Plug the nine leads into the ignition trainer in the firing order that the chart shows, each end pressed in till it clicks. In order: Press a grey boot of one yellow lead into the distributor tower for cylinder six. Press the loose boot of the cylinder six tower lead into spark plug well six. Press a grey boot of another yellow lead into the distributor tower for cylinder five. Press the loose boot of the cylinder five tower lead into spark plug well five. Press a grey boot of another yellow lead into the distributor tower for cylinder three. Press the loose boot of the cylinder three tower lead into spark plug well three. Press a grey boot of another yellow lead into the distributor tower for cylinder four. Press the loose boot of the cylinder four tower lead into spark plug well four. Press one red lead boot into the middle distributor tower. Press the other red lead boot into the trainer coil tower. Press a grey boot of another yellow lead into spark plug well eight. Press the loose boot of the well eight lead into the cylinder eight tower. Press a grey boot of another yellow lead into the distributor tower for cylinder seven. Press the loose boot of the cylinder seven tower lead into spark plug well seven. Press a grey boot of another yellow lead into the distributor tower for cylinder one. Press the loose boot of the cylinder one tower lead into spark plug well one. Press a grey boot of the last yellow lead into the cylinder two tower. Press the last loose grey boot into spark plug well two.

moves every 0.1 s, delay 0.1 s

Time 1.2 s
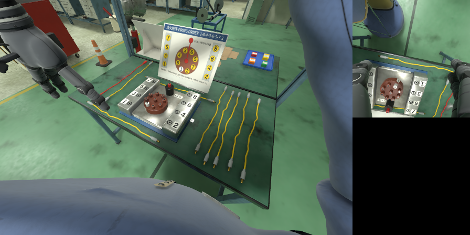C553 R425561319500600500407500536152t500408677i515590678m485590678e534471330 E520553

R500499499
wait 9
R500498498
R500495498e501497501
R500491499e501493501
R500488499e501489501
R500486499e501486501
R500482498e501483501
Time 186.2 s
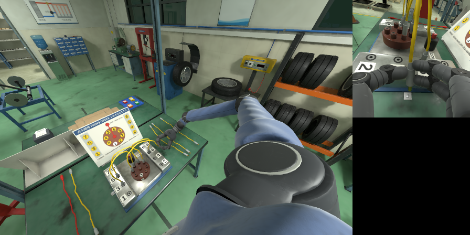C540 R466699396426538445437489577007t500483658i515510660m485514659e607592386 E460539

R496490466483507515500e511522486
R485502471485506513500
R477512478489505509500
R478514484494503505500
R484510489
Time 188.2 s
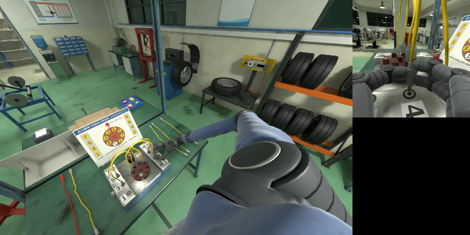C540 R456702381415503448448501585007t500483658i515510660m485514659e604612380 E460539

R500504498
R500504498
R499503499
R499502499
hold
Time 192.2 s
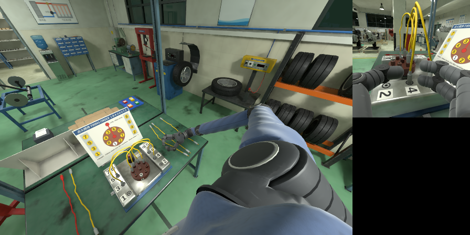C540 R478687394414503449449501586026t500475659i515523660m485523660e618598377 E460539

R509452505
R504451501
R500455498
R500461498
R500469498
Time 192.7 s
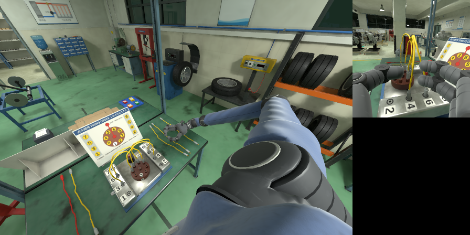C540 R482663396414503449449501586026t500475659i515523660m485523660e628583374 E460539

R500476499
R499487499
hold
R500498498
hold
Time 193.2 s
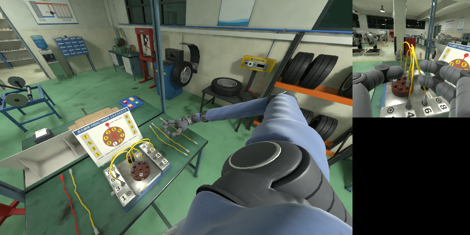C540 R482653397414502449449501586026t500475659i515523660m485523660e631579373 E460539

hold
hold
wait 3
R500498498 B498501501
B490505506
B480510512
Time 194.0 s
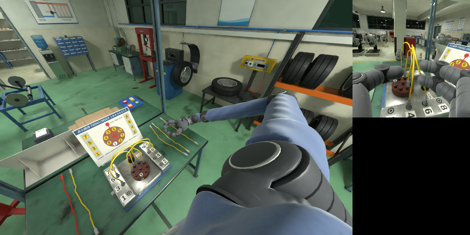C540 R482653396414502449449501586026t500475659i515523660m485523660e632579372 E460539

B470514518
B460518523
B453522528
B447525532
B443527534
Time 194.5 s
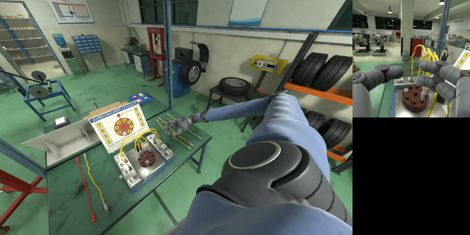C540 R482652395414502449449501586026t500475659i515523660m485523660e633578373 E460539

B442527534
B441528535
B443527534
B448524530
B454522527
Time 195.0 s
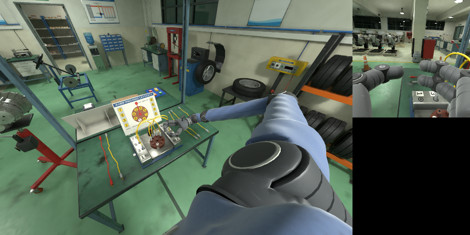C540 R482653397414502449449501586026t500475659i515523660m485523660e632579373 E460539

B463518522
B472513516
B482509511
hold
hold
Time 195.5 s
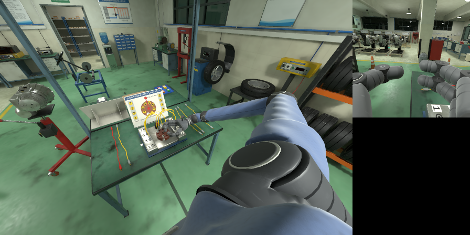C540 R482653397414502449449501586026t500475659i515523660m485523660e631579374 E460539

hold
hold
hold
hold
hold
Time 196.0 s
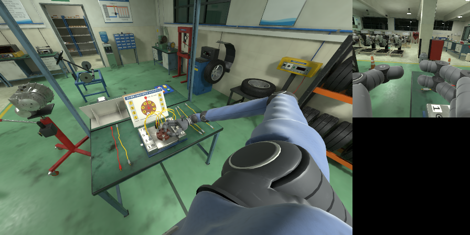C540 R482653396414502449449501586026t500475659i515523660m485523660e631579372 E460539

hold
hold
R497499497503512500500
R493498494506523501500
R484500491507526501500
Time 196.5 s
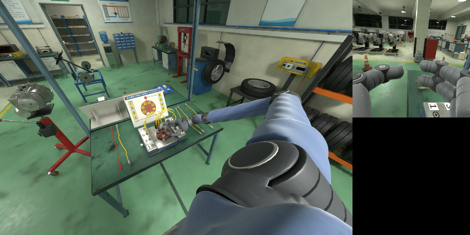C540 R481653396409504459459499591026t500475659i515523660m485523660e634577370 E460539

R469506491507525501500
R456512492506525500500
R449516492506526499500
R448518491506527499500
R449518490505526499500e470555506
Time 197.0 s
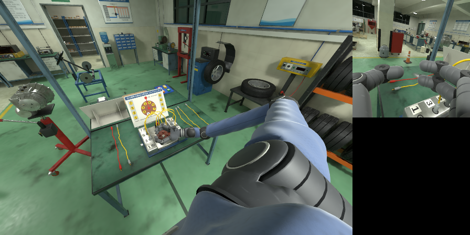C540 R460659394400506504503486599026t500475659i515523660m485523660e634584369 E460539

R453518489504524498500e464556507
R458518491503523498500e461559503
R461520492502522496500e461564495
R463523493498522491500e460564490
R465525493495523486500e452559492
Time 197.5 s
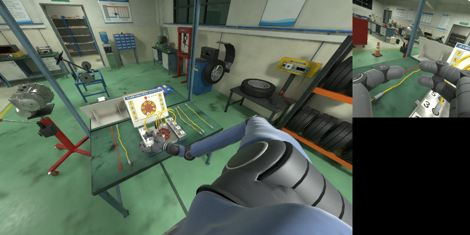C540 R437670392411510544541480589026t500475659i515523660m485523660e615615371 E460539

R468525492491522484500e445552496
R470525492488521483500e441548495
R471525492487520483500e437546492
R468522490484518483500
R466521487482517484500
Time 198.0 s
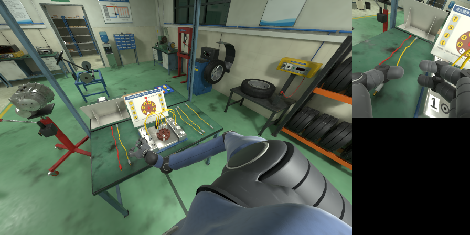C540 R420687389443548567567481571026t500475659i515523660m485523660e579647367 E460539

R467517486482515486500
R470512486483512488500
R473508487484510489500
R475508488485509490500e453546448
R476509487485508492500
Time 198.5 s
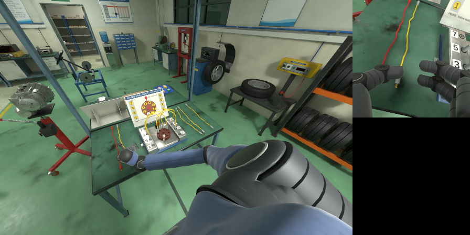C540 R406695383468575558577485562026t500475659i515523660m485523660e555664356 E460539

R477508489486507493500
R476509488485506493500
R476509489485505493500
R477513489483506493500
R478516490482506493500
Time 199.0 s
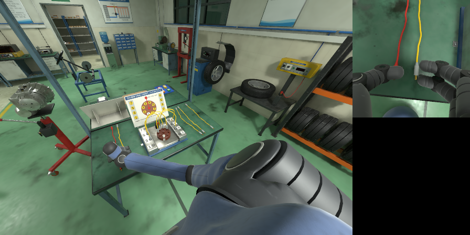C540 R393703377486594533583493555026t500475659i515523660m485523660e521681326 E460539

R479518491481505492500
R485525494480505492500
R493534498478504493500
R498534499484502495500
R499527498494501498500
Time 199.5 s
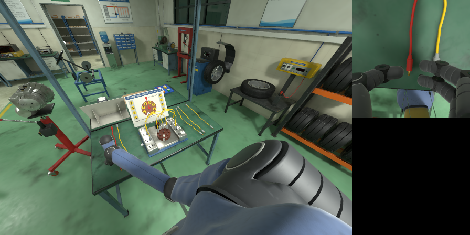C540 R388719373500600496587502550026t500475659i515523660m485523660e495680310 E460539

R501515499
R501505499
hold
hold
hold
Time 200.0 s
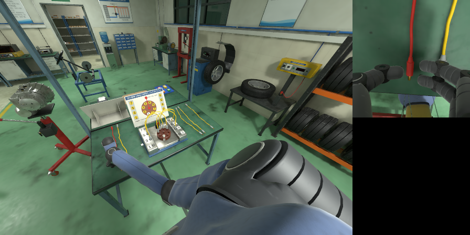C540 R388723373500600496587502549026t500475659i515523660m485523660e495680309 E460539

hold
R499503499
R499509498
R499513498
R499514498
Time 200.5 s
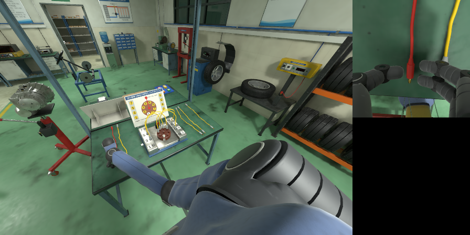C540 R387726373500600496587502549026t500475659i515523660m485523660e494681308 E460539

R500512498
R500507498
R500503498
hold
R500499499
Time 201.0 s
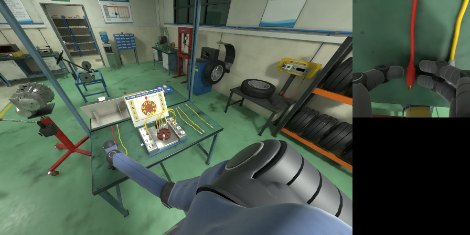C540 R387731373500600496587502549026t500475659i515523660m485523660e494681306 E460539

hold
Rt500504500i500496501m500495500
Rt500505500
Ri500495500m500495500
Rt500504500i500494500m500495500
Ri500494500m500495500
Rt500503500i500495500m500495500
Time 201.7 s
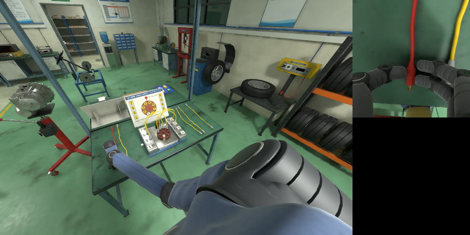C540 R387731373500600496587502549015t500480659i515518660m485517660e494681306 E460539

Rt500499500i500494500m500499500
Ri500494499
Ri500494499m500501499
Rt500505497i500498498m500496498
Rt500512493i500494496m500491495
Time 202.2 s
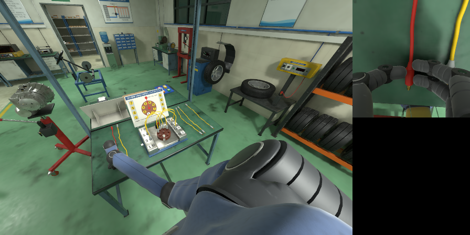C540 R387731373500600496587502549010t500480659i515510660m485515660e494681306 E460539

Rt500518490i500489493m500486493
R500497499t500519489i500486491m500485492
R500487499i500485491m500484492
R500476499502500500500t500519488m500483491
R501464498508499501500
